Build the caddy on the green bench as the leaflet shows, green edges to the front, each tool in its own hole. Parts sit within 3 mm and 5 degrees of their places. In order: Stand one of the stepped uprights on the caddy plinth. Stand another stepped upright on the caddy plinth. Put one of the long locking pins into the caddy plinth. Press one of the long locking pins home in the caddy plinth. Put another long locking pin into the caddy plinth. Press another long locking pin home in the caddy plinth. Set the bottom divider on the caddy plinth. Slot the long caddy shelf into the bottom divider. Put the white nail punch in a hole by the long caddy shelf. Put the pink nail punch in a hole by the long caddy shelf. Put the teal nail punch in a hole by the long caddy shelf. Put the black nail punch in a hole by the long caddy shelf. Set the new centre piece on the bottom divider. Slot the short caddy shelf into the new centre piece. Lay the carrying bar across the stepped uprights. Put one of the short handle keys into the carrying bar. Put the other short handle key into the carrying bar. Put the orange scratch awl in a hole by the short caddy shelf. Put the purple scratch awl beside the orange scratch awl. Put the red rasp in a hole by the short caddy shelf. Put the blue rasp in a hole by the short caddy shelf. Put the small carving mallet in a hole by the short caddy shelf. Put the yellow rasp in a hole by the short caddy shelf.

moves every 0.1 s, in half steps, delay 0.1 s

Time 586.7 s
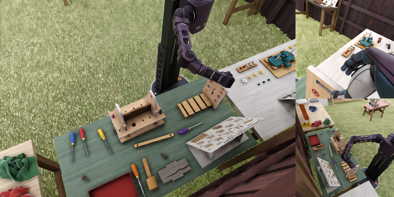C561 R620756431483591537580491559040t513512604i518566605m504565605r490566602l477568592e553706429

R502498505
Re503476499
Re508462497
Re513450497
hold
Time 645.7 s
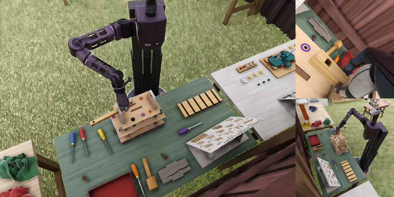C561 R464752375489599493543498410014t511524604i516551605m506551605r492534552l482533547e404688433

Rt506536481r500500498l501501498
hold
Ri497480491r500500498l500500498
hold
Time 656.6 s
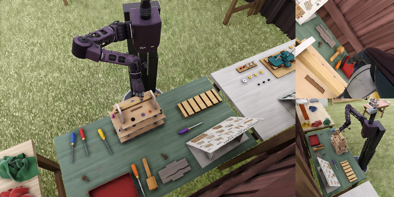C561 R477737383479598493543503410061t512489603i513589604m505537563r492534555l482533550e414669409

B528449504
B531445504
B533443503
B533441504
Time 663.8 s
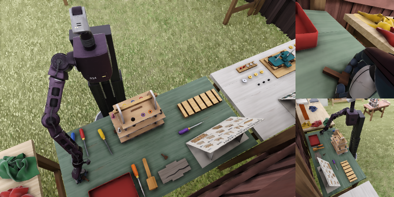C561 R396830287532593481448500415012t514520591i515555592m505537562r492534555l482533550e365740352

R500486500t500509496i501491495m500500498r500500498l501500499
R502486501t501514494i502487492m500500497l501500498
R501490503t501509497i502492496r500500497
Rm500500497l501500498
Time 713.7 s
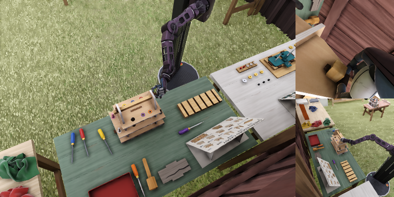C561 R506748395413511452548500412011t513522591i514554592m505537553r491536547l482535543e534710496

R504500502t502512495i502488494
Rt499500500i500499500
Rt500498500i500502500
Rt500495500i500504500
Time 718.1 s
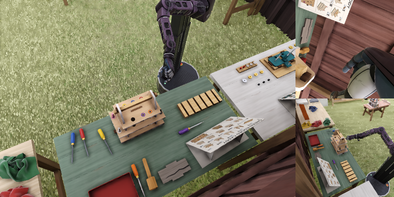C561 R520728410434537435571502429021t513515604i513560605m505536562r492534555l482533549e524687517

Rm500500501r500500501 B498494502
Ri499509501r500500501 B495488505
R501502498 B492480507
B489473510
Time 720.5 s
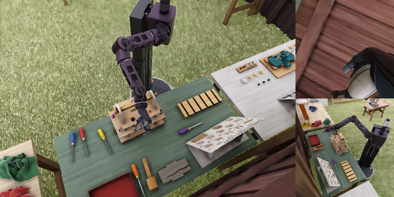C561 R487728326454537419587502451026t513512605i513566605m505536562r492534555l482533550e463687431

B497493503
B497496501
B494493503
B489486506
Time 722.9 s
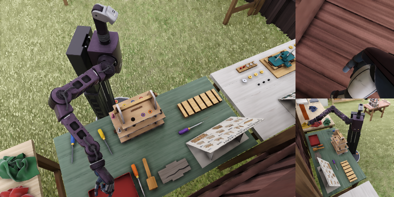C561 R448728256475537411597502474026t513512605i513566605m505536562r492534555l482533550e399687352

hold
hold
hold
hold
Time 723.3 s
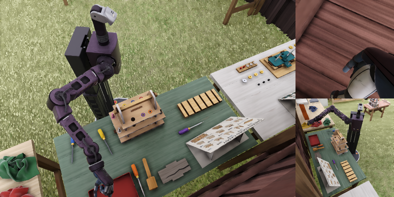C561 R448727256475537410597502474026t513512605i513566605m505536562r492534555l482533550e398687351

hold
hold
hold
hold
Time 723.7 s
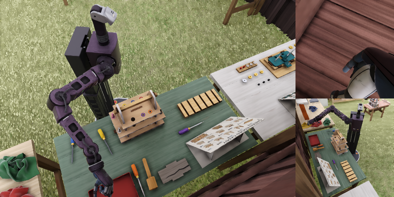C561 R448728256475537410597502474026t513512605i513566605m505536562r492534555l482533550e398687351

R506520514508496497500
R511544523518490496500
R514566534525484495500
R520580541530482495500
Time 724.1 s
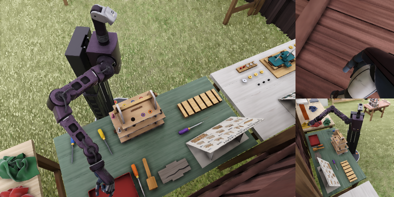C561 R450736260482547413598501480026t513512605i513566605m505536562r492534555l482533550e398688351

R522590545532480494500
R522592545534478495500
R522592545535478497500
R521594547534478499500
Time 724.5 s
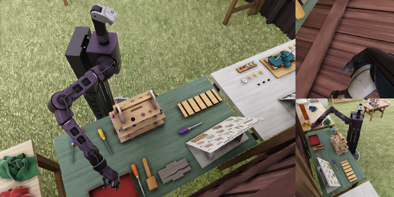C561 R454755269496566425600501495026t513512605i513566605m505536562r492534555l482533550e399691349

R522592545533478501500
R522592545533478501500
R522594545532478503500
R524596546531478504500
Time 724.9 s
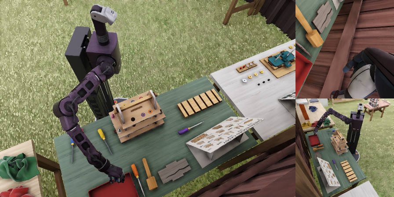C561 R459777279507582444599500512026t513512605i513566605m505536562r492534555l482533550e406696344

R524596546531478504500
R524596546532476507500
R523594547531476509500
R522592549530478508500
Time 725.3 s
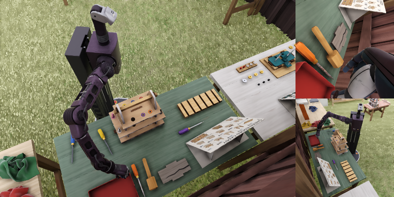C561 R463794287510592462596500527026t513512605i513566605m505536562r492534555l482533550e417706338

R517580547523480507500
R510560538517484506500
R505534525509492504500
R501512512504498502500
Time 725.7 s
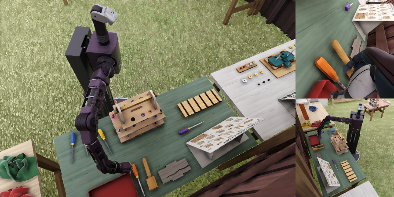C561 R466807295510596475593500537026t513512605i513566605m505536562r492534555l482533550e425715336

hold
hold
hold
R516514513
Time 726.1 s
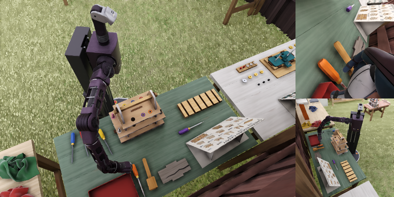C561 R466807295510597476593500537026t513512605i513566605m505536562r492534555l482533550e425715336

R531528522500498500500
R541540530502496501500
R541542530
R532542525499498502500
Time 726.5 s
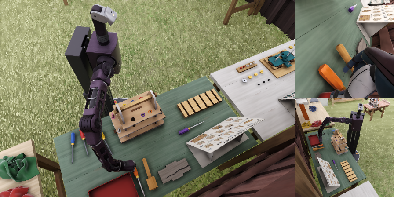C561 R472815300510597477592500539026t513512605i513566605m505536562r492534555l482533550e429720336

R521538520
R511534510
R504530504
R501526503
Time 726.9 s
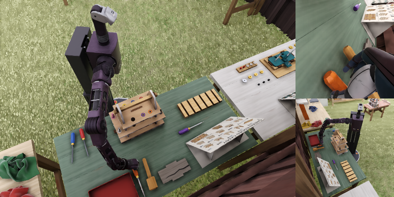C561 R475822302510597476592500539026t513512605i513566605m505536562r492534555l482533550e433725336

R501522503
hold
hold
hold
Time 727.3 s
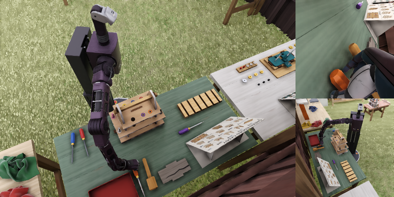C561 R475825302509597476592501539026t513512605i513566605m505536562r492534555l482533550e435728336

Rt500506500i500495500
hold
Rt500506500i500495500
Rt500505500i500495500
Rt500505500i500495500
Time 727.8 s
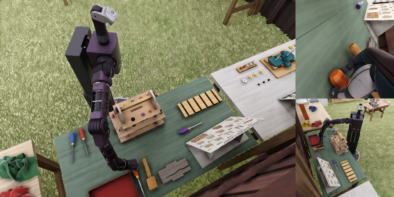C561 R475825302509597476592501539016t513520605i513560606m505536562r492534555l482533550e435728336

Rt500504500i500494500
Rt500505500i500494500
Rt500502500i500498500
Rt500504499i501495499m500500499l501500499
R499500502t500507498i501493498m500500497r500500497l501500498
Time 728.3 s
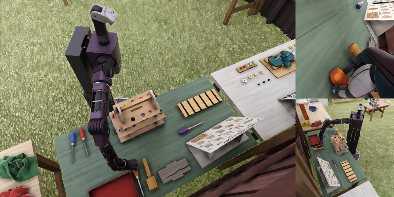C561 R475825302509597476592501539012t513522605i513557606m505536562r492534555l482533550e435728336

hold
Rt500509498i500491498m500500497l500500498
R501488503m500500497r500500498l500500498
R502468501r500500498
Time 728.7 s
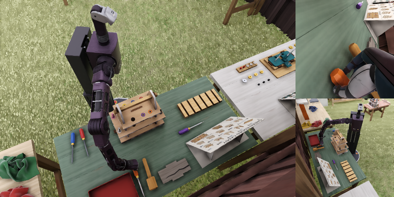C561 R475825302509597476592501539011t512523605i512556606m505536559r492534553l482533548e435728336

R504444496498500499500t501508498i501492498m500500497r500500498l500500498
R504428491495500497500
R506420487495500497500
R507420486495500497500m500501499r500501499l500501499
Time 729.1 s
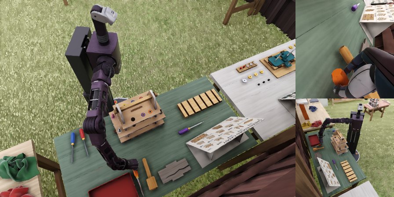C561 R476814300510596474592501539011t513523605i512556606m505537556r492534551l482533546e428718336

R508420484495500497500
R510422485495498497500
R510424485495498497500
R511424483495500497500r500501499l500501499e479470505
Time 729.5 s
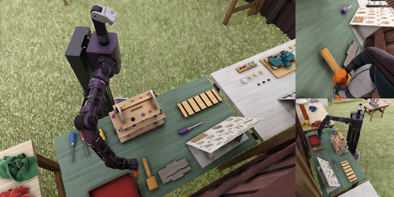C561 R478798297512595470592501539011t513523605i512556606m505537555r492535550l482534545e422709337

R510426480495500497500e481474506
R511428479493500496500
R511432479491500496500
R513434478491500496500
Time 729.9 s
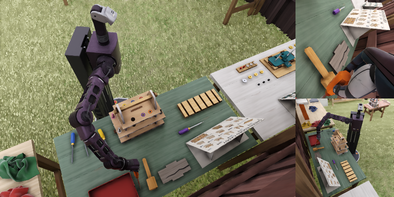C561 R480783292514593466592501539011t513523605i512556606m505537555r492535549l482535544e419703338

R513438478493500496500
R511442479493500496500
R510456485495500497500
R505476494
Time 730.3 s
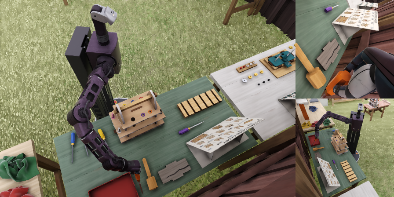C561 R482772287516591462592500539011t513523605i512556606m505537555r492535549l482535544e418699339

hold
hold
hold
R517474506505504503500t500512497i502488497
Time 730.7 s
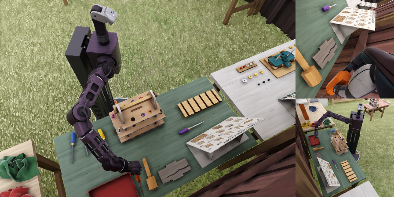C561 R482770286516591461592500539011t513523605i512556606m505537555r492535549l482535544e418699339

R533448510513506504500t500513497m500500499r500500499l500500499
R547422517521510506500i502487496m500500498
R553408524525512508500r499501498
R552400530528514507500
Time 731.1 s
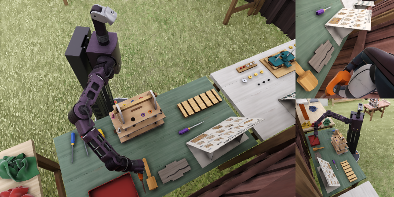C561 R489759289512595470594500535011t513523605i513555606m505537553r492535548l482535543e424693339

R547398535528516507500
R540398540529516505500
R534400548529516505500
R527400554530518504500
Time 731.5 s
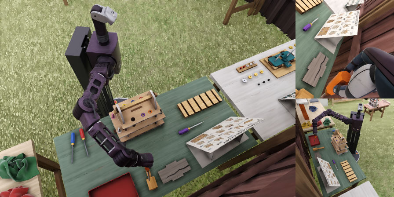C561 R497739296504599488597499524011t512523605i512555605m505537553r491536547l481535543e430683342

R521404560530518504500
R514406565529518501500
R507412566529518501500
R502424559524516501500
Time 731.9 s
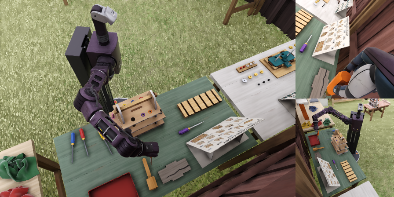C561 R501720308502600508599497511011t512523605i512555605m505537553r491536547l481535543e431672348

R499444547518510500500
R500468527509506500500
R501488512504502500500
R501498503
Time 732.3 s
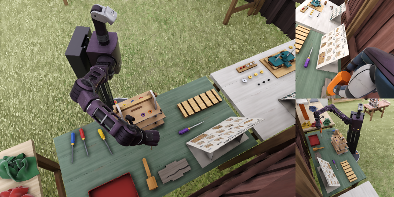C561 R501711316502598518600497504011t512523605i512555605m505537553r491536547l481535543e430668352

hold
hold
B500503499
B501511498
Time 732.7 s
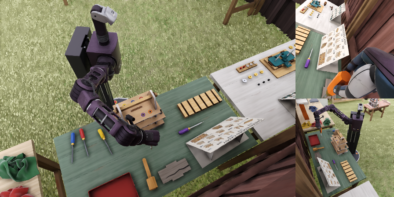C561 R501711316502598518600497504011t512523605i512555605m505537553r491536547l481535543e430668352

B501523496
B501535494
B502545492
B503553490
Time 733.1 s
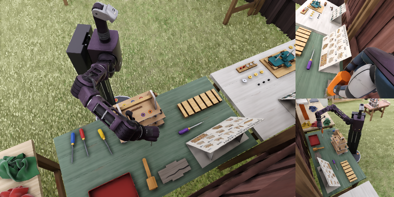C561 R501711326503598518600497503011t512523605i512555605m505537553r491536547l481535543e430668366

B503559489
B503564489
B504565489
B504563489
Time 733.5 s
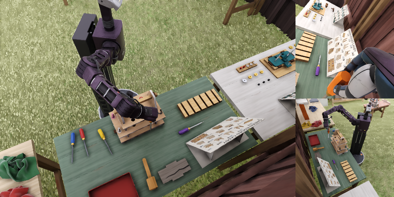C561 R501711350503598518600497500011t512523605i512555605m505537553r491536547l481535543e432668392

B503561489
B503555490
B502547491
B502538493
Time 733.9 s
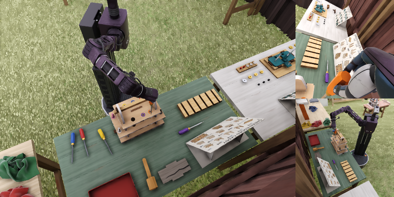C561 R502710373504598518600497496011t512523605i512555605m505537553r491536547l481535543e434668415

B501527495
B501515497
hold
hold
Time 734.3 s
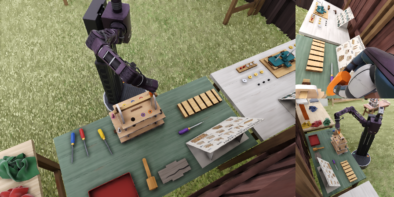C561 R503710382504598518600497495011t512523605i512555605m505537553r491536547l481535543e435668423

hold
hold
hold
hold
